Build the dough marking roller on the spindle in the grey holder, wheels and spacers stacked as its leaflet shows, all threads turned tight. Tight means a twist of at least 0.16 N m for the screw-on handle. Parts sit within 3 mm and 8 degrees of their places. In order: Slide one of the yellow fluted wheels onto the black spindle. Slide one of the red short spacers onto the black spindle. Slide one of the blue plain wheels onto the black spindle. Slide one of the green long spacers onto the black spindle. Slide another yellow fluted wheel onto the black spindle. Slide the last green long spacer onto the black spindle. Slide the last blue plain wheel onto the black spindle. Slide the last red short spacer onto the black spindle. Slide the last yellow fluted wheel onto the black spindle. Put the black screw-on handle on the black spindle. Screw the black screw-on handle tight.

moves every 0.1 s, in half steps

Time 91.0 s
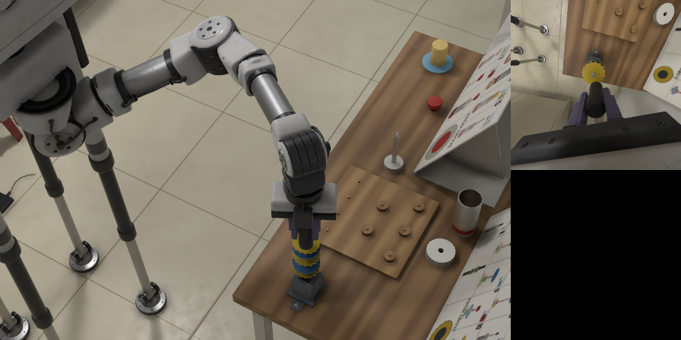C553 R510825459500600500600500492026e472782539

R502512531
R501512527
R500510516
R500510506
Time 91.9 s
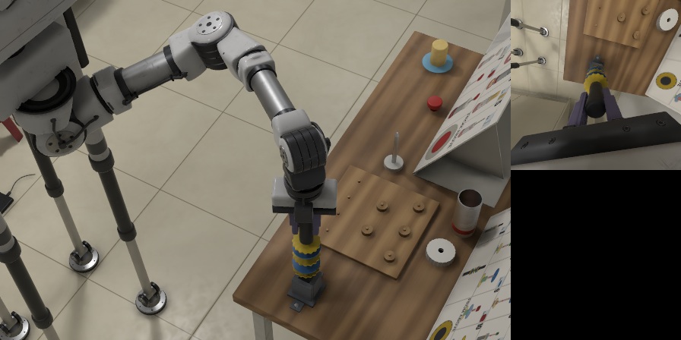C553 R510829464500600500600500492026e472784544

R500504500
R500506500500504500500
R500504500499522498500
R500504500499546498500e504516501
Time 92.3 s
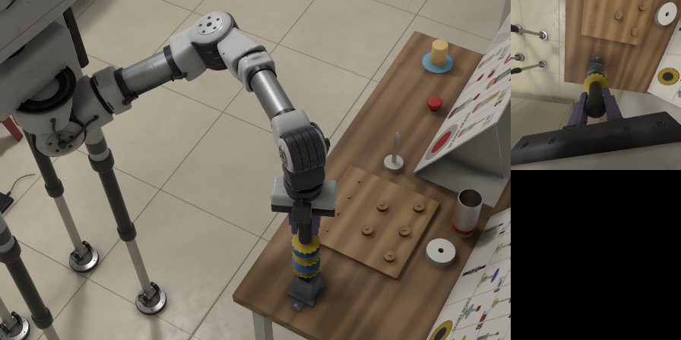C553 R510830464500600500598500481026e472784544

R502504499502574499500
R502504499502596499500
R502504499501606498500
R500504500499610498500
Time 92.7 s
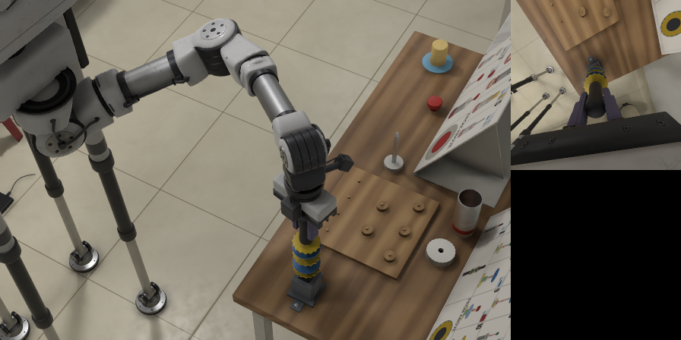C553 R510830464500600500564501423026e473788544

R500504500499610498500e501506504
R502504499499610498500e499496502
R502504499499610498500
R500504500500610500500
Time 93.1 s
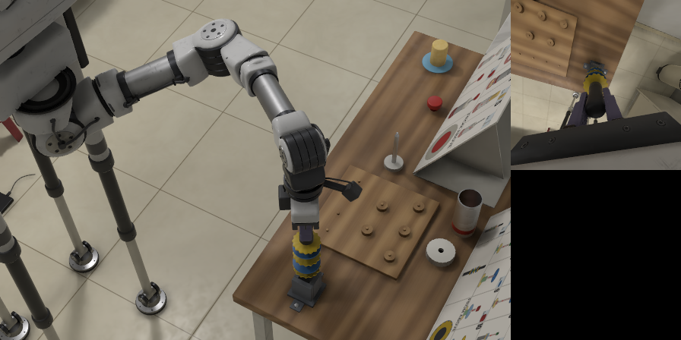C553 R510830464500600500490500400026e473788544

R500504500500610500500
R500504500502610499500e497492503
R500504500502610499500
R502504499500610500500
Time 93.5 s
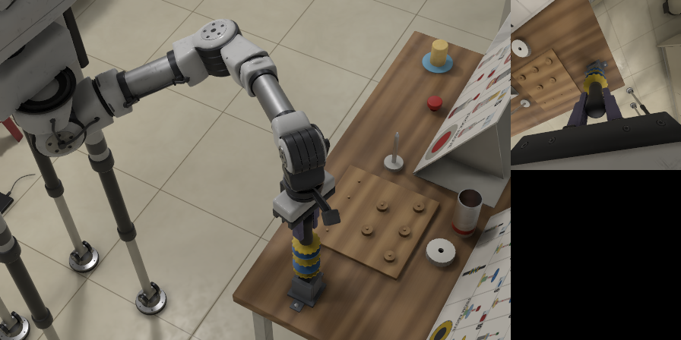C553 R510830464500600500422500437026e473788544

R502504499500610500500e502506499
R500504500502610499500e495486504
R500504500501610498500
R500504500501610498500
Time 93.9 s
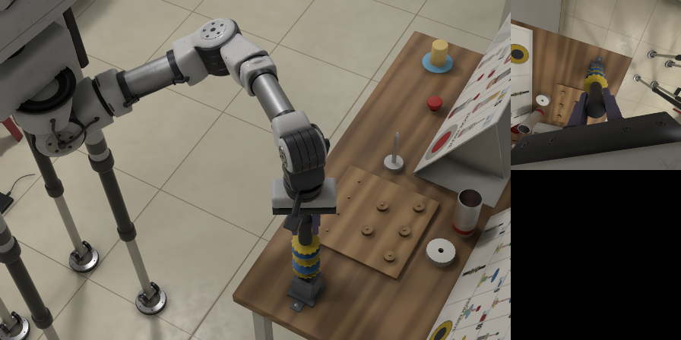C553 R510830464500600500401500512026e473788544

R502506499502608499500
R502504499502608499500e498494501
R502504499501610498500
R500506500499610498500
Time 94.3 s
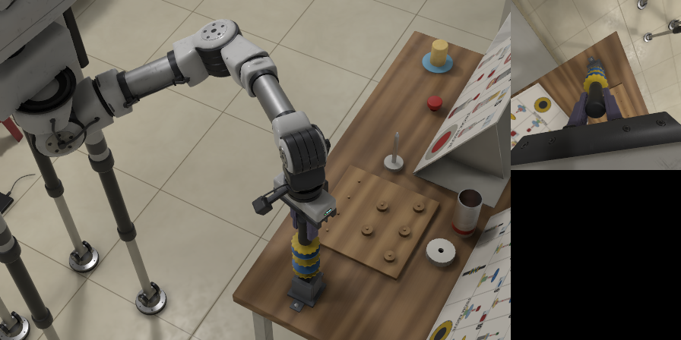C553 R510830464500600500439500579026e473788544

R500506500500608500500
R502506499502608499500e498494501
R502506499501610498500e495484504
R502506499499610498500
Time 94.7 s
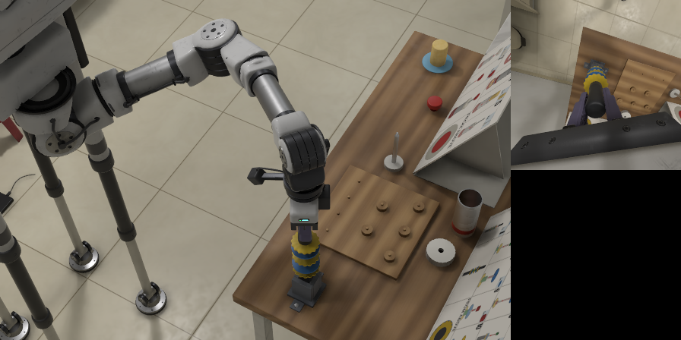C553 R510830464500600500513500599026e473788544

R500506500500608500500
R501506498502606499500
R499504498502588499500
R500504500500564500500
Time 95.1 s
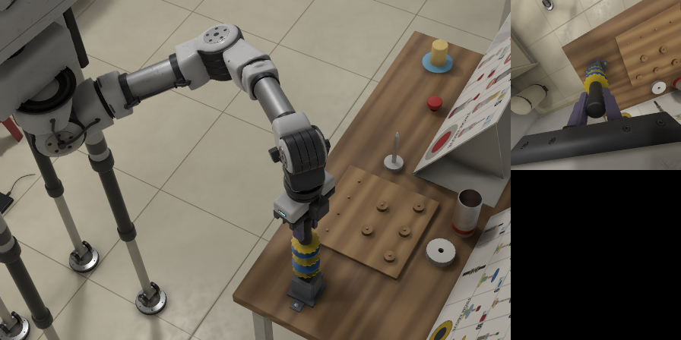C553 R510830464500600500573500568026e474791544

R500504500500534500500
R500504500500512500500
hold
hold
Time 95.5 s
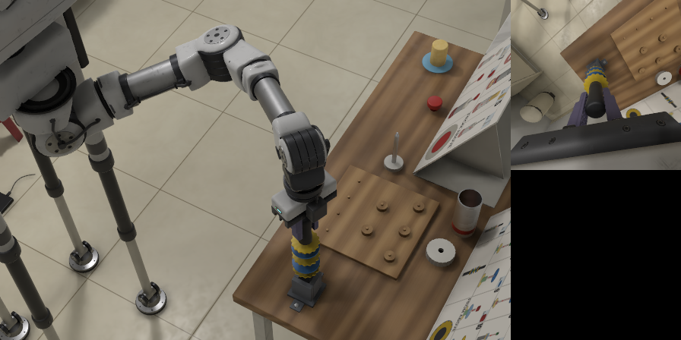C553 R510830464500600500580500561026e474792544

R502506499500478500512
R502506499500452500500
R500504500500422500500
R500504500498400501500
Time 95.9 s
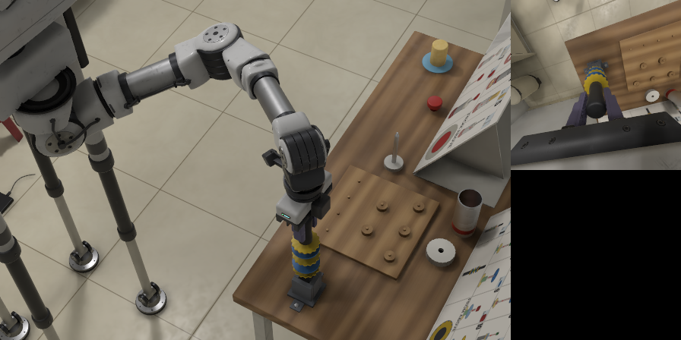C553 R510830464500600500549500587036e474790544

R500504500498388501500
R501500502498388501500
R500500500498390501500
R500500500498390501500
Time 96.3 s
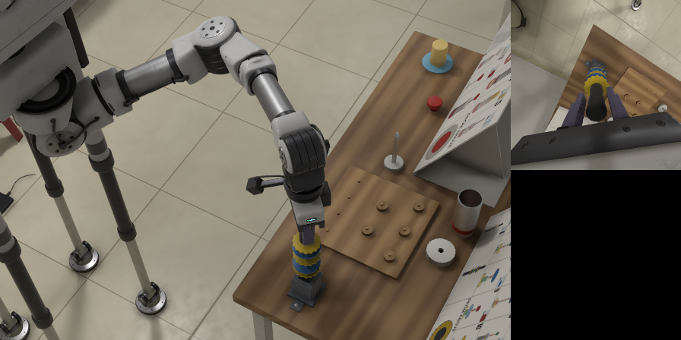C553 R510831464500600500471500596038e473787545

R500500500499390502500
R500498500498390501500
R500500500498388501500
R500500500498388501500e489470499
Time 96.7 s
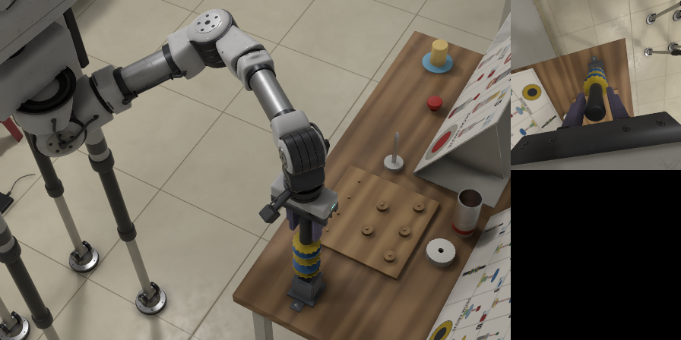C553 R510830464500600500410500544038e471783545

R500500500499390502500
R500500500498390501500
R500500500498390501500e502500499
R500500500498390501500
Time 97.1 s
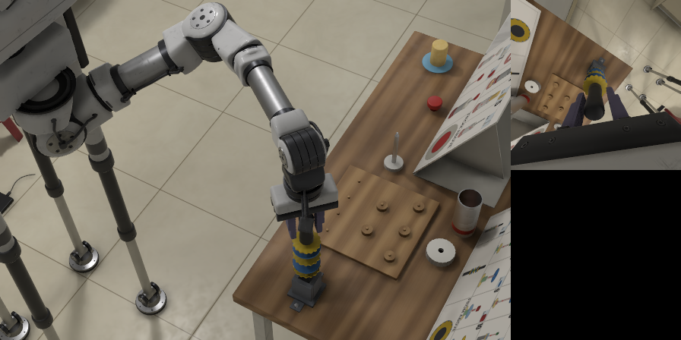C553 R510830464500600500406500466038e470778545

R502502499498390501500e499498498
R500500500500390500500e501504498
R499500498499388502500
R499500498498388501500e502502499
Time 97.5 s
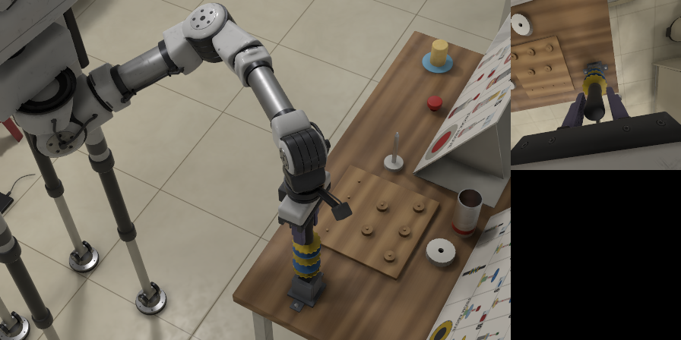C553 R510831464500600500451500413038e470778544

R500498500498390501500e502506501
R500500500498390501500
R501500502500390500500e499498498
R500500500500390500500e502504499
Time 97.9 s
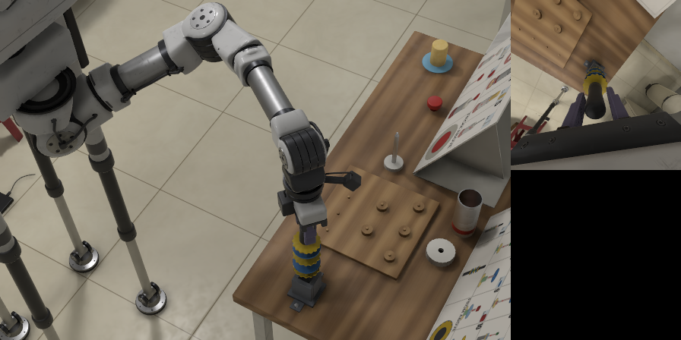C553 R510830464500600500538500407038e470778544

R500502500498390501500
R500500500498390501500e502504499
R500498500498388501500
R500500500499392502483e498494499
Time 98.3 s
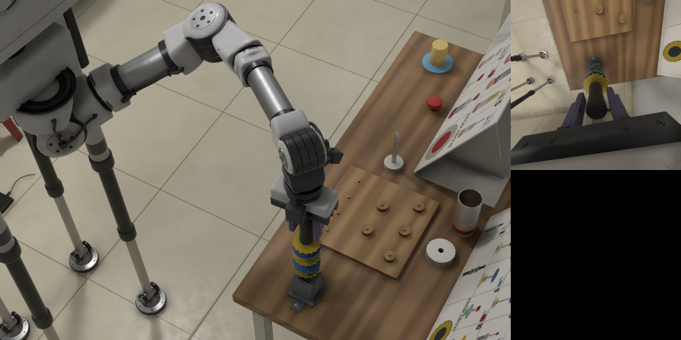C553 R510830464500600500593500464038e470779544

R500500500498412501500
R500502500500440500500
R500500500500488500500
R500498500500534500500
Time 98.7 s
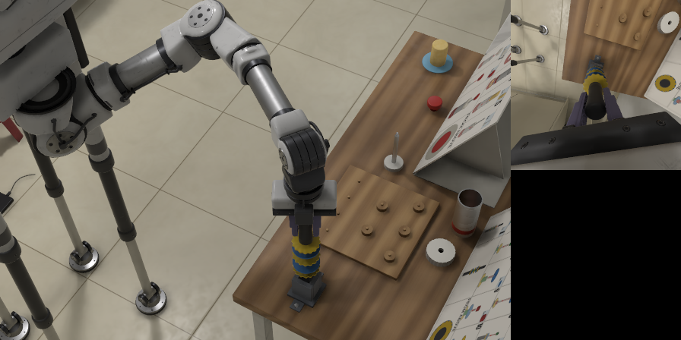C553 R510830464500600500600500491027e469776544

R500500500500574500500
R500500500502598499500
R500500500502608499492
R500500500502610499500
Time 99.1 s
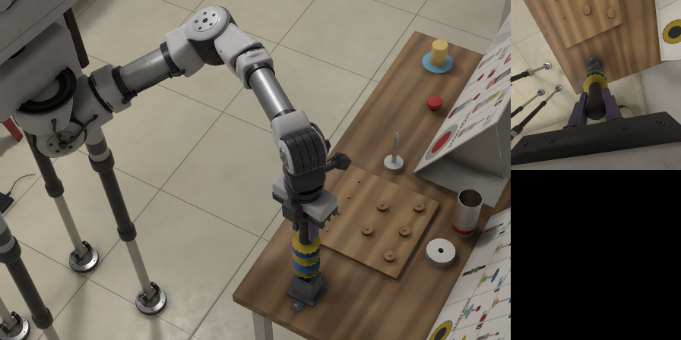C553 R510831464500600500570500429026e470780544

R500500500501610498500
R500500500501612498500
R500500500502612499500
R500500500500610500500e508526500
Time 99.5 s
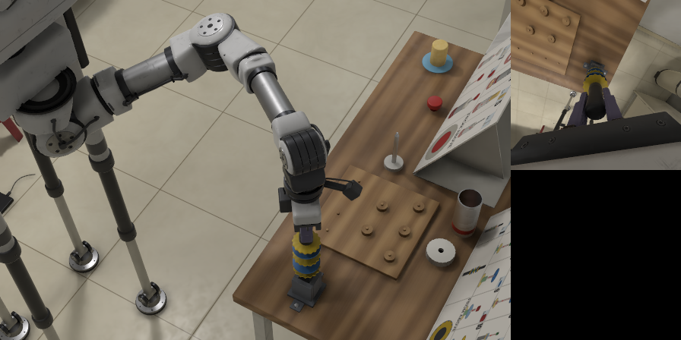C553 R510831464500600500507500400026e472785544

R500500500500610500500
R500500500501610498500
R500500500501612498500
R500500500502612499500e498494501
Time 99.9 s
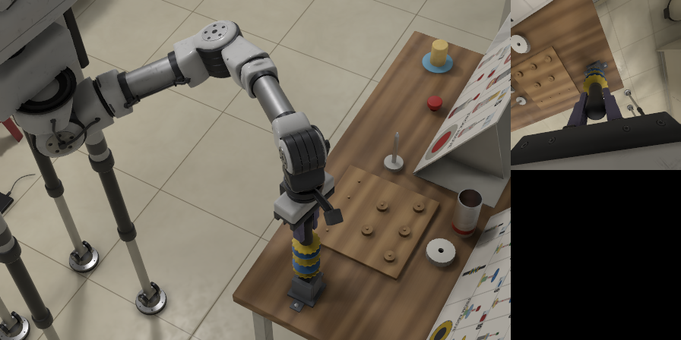C553 R510831464500600500425500433026e473789544

R500500500502610499500
R500500500501610498500
R502500499501610498500
R502500499501610498500e498494501
